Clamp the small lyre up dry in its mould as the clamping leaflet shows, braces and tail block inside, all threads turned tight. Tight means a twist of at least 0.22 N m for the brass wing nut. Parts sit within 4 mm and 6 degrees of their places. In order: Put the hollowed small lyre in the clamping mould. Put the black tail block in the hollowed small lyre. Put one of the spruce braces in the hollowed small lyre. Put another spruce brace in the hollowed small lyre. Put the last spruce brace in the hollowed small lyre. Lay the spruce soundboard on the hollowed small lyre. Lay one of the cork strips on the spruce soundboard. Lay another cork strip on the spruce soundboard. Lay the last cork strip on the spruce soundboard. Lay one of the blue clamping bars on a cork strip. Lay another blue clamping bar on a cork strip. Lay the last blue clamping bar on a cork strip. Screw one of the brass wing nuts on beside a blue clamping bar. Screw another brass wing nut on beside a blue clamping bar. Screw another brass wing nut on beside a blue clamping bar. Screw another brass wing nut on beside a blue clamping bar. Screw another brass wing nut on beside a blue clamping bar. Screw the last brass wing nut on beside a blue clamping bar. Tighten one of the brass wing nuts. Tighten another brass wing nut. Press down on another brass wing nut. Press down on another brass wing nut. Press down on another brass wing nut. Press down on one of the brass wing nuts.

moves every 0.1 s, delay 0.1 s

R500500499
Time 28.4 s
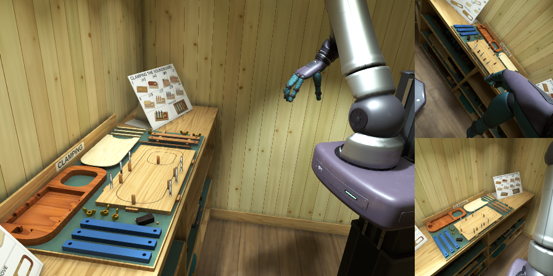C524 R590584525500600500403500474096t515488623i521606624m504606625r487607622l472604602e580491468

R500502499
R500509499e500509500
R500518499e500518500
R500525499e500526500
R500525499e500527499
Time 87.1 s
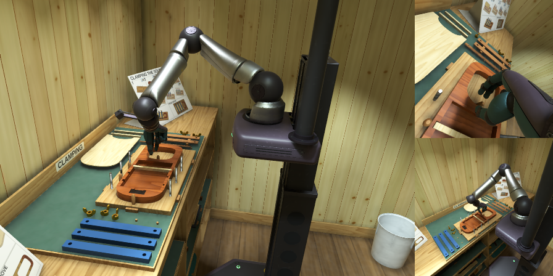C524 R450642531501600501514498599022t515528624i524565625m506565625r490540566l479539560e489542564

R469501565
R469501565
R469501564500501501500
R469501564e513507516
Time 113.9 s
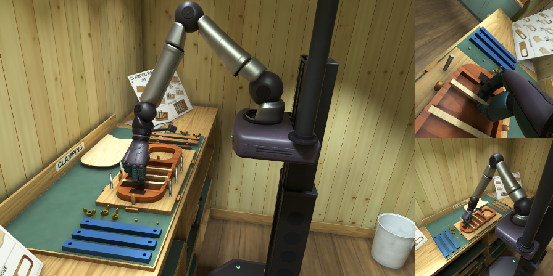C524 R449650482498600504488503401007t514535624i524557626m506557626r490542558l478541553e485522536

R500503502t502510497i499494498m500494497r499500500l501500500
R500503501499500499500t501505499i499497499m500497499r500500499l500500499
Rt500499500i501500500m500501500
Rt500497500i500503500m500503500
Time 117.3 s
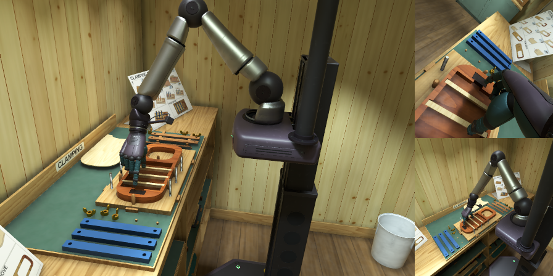C524 R447644484499600506490506401070t516489623i517604624m506544578r490540566l478539560e488517532

hold
Rm500500499
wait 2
R499486502503500500500t500512502i500488502
R494474505507499499500t500517502i500482502
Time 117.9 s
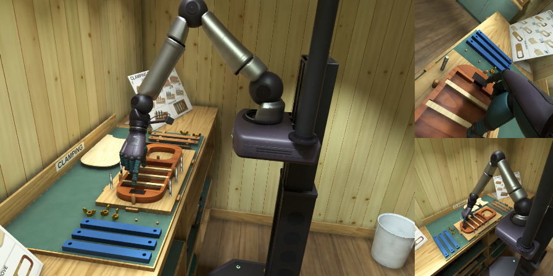C524 R447644484499600506490506401070t515489623i515605624m506543574r490540566l478539560e488516532

R480469513514497499500t500515501i500484501
R465473523521495499500t500510500i500489500
R452482532527493499500t500509500i500489500e496497442
R446489538530493499500t500513500i500488500e488510443
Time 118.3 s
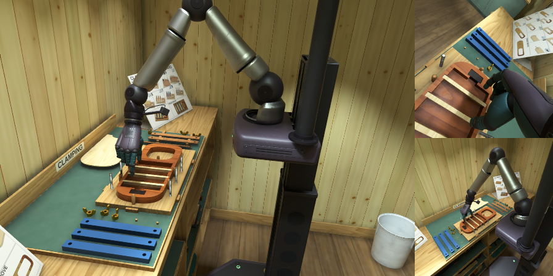C524 R441636489500598521493521402042t515507625i515585625m506543574r490540566l478539560e491510518

R443494540532493500500i500488500
R443499541532493501500t500509500i500488500
R444506541532493502500t500509500i500488500
R447514539531493502500t500510500i500494500
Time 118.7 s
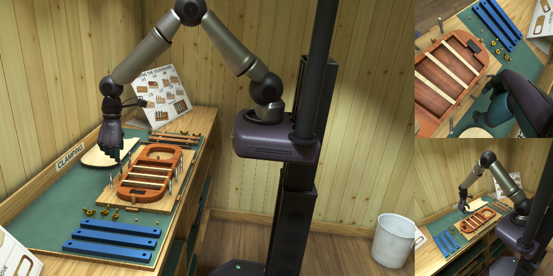C524 R423634503499586552501552414022t515519625i515570626m506543574r490540566l478539560e484518503

R458527532529493502500t500502499i500497499
R470538522525494502500t501512497i502487496m500500498r500500499l501500499
R484543513517495502500t500505500i500498500m500501500r500501500l501500500
R493540507t501513497i501490497m500500499r500500499l500500499
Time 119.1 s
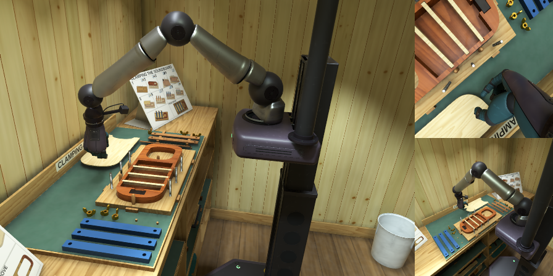C524 R410641513494567574506575434006t515529623i516558624m506543573r490540566l479539559e476533493

R499528504t503525490i504478490m500500497r500500497l500500498
Rt500498501i499505501m500500501r500500501l500500501
Rr500500501l500500501
Rm500500502
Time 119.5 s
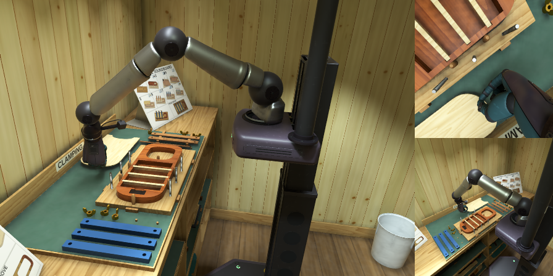C524 R409650515492562578506578438000t516538622i517555623m506544573r490540565l479539559e474538491

Rt499495501
hold
R501501501
R501507502
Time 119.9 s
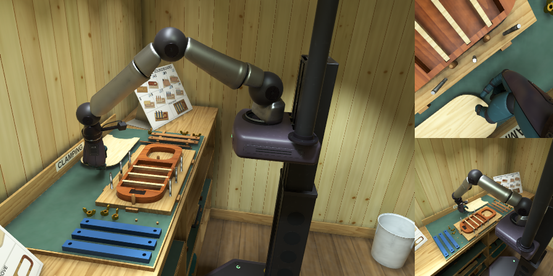C524 R409650515492562578506578438008t515530624i515563625m506544574r490540566l478539560e474538491

R501514504499501500500
R501517505
R501517506
R501513506
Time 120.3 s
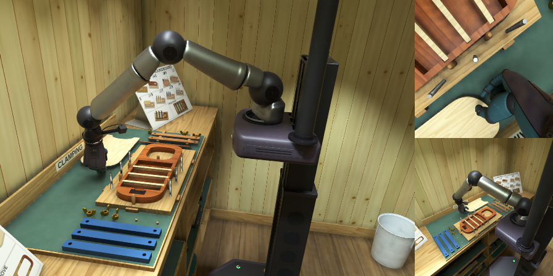C524 R409655516493563577506578437008t515530624i515563625m506544574r490540566l478539560e472541492

R500508507
R500504509
R499501512
R500500514
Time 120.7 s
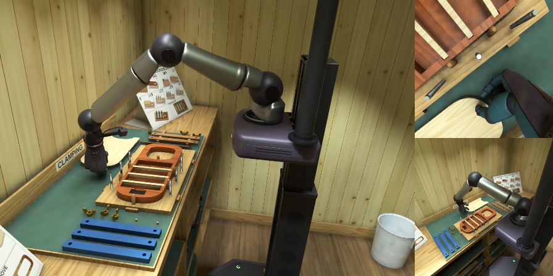C524 R408657518493563577506578437008t515530624i515562625m506544574r490540566l478539560e471542493

R500500514
R500500511
R500499507501500500500i499502501
R501496504506500501500
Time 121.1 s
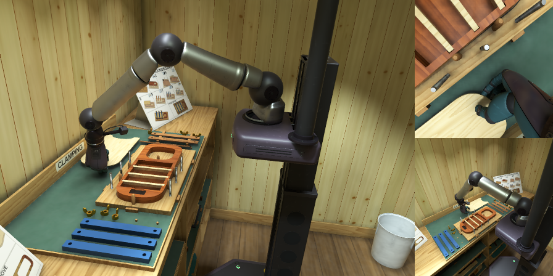C524 R408657521493563577506578437008t515530624i515562625m506544574r490540566l478539560e471542495

R501493501512500502500i499503501e505507471
R502489498518500502500
R501485496521500503500i500500499
R501483496523500503500i500499500
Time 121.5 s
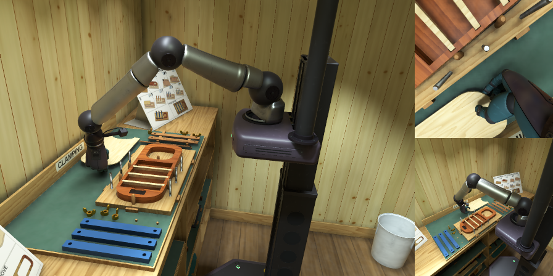C524 R408654521492550586505586450009t515530624i515564626m506544574r490540566l478539560e473545485

R501485497524500503500t500505500i501494500
R501488497524500503500i500495500
R502492497524500503500t500505500i501493500
R501494498518500503500t500504500i501494500
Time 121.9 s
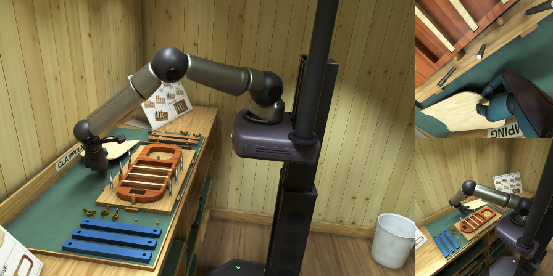C524 R408649521491527596503596473002t515535624i516559626m506544574r490540566l478539560e476552473

Rt500504500i501494500
Rt500504500i501493499
Rt500504500
Rt501504499i501494498
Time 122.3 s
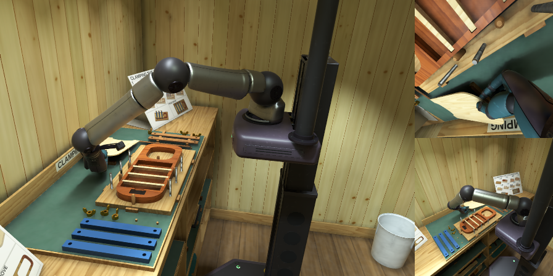C524 R408648520491517598502598483000t515538625i516554626m506544574r490540566l478539560e477556469

Rt502516494i503483493m500500498r500500498l501501498
Rt503526488i505474487m500500497r500500497
Rt503529486i505471485m500500497r500500497l501501497
Ri505470484m500500497r500500497
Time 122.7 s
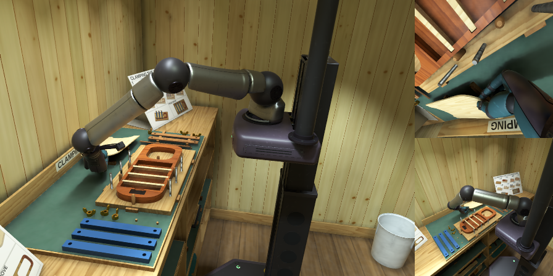C524 R408648520491517598502598483000t514540624i517553626m506544571r490540563l479540557e477556469

R501496501504500500500m500500497r500500497l500500498
R501492501508500501500m500500497r500500497l500500498
R501487500512500502500t506528486m500500497r500500497l500500498
R501482500514500502500
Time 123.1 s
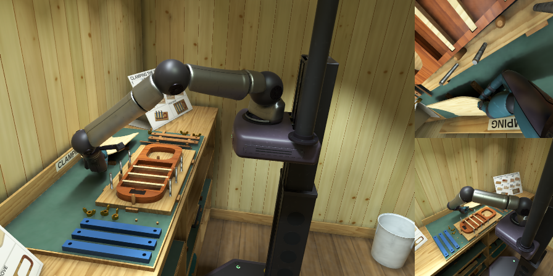C524 R408646520491511599501599489000t513540624i517552625m506544568r490540560l479540554e477557467

R501477500513500502500i506472485m500500497r500501497l500501498
R502473500511500502500
R503466499508500502500m500500497l500501498
R507462495
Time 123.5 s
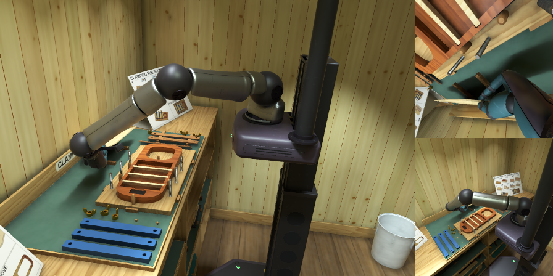C524 R408638520491499600500600501000t512539624i517551625m506544564r490541557l478541552e480558463

R519464482502500502500t508529486m500501498r500501499l500501498
R531469469
R542478456500501503500
R548486451500501503500r499502499e539480468
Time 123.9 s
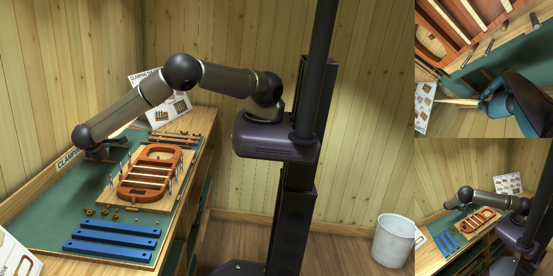C524 R415628512491497600498600503000t513539624i517551625m506545563r490542556l478542551e487548457

R550491448500501504500
R551494448
R551494447500502504500
R551495447t509530485
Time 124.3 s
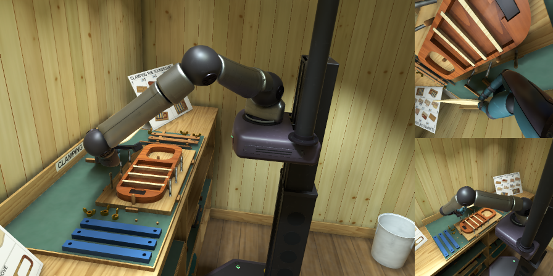C524 R430626495492497600494600503000t513539624i517551625m506545563r489543556l478542550e500543447

R551495447500502504500
R551495447t509529486i505473486
R550497448501501504500
R548499450e536500482
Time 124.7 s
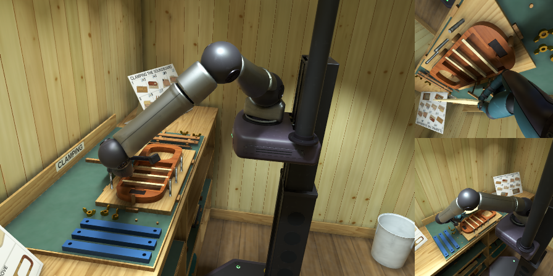C524 R445624477493497600490600503000t513539624i517551625m506545563r489543556l478542550e512539440

R543505456501501503500e531507483
R537511462500501503500
R526518475t510530485i505474486
R515522486
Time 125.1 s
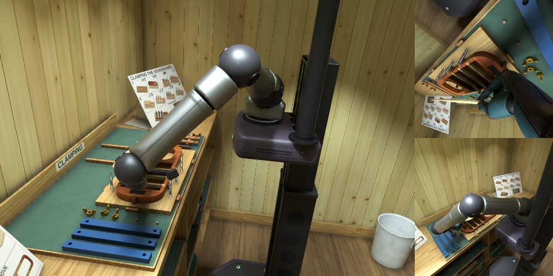C524 R457627464494496600487599503000t513539624i517551625m506545563r489543556l478542550e520542435

R507518495
hold
hold
hold
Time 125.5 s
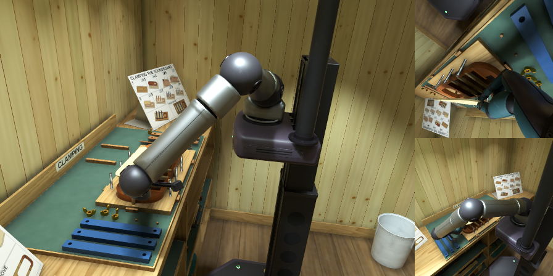C524 R458632462494496600487599503000t513539624i517551625m506545563r489543556l478542550e520545434

hold
R501502501501500501500
R501506500501500502500
R502511500502500504500
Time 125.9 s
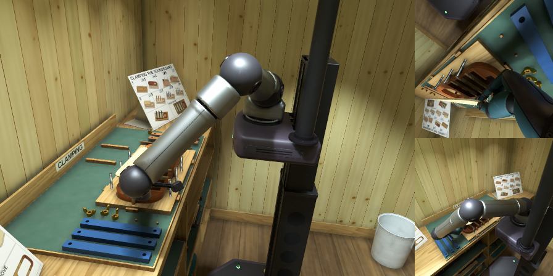C524 R458633462494496600486599504000t513539624i517551625m506545563r489543556l478542550e520546434

R502514500502499505500
R502514500502499506500
R502513500t511530485i505475487
R501512500501499503500
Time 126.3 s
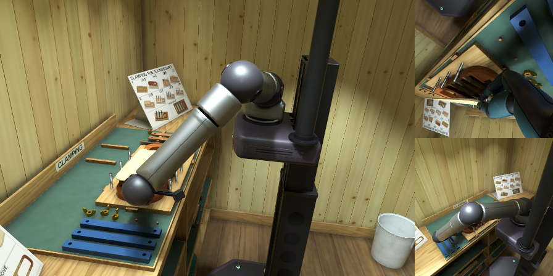C524 R458637462494493600481598505000t514539624i517551625m506545563r489543556l478542550e521550432

R501514500
R501514500501500501500
R501513501
R501509501501500500500
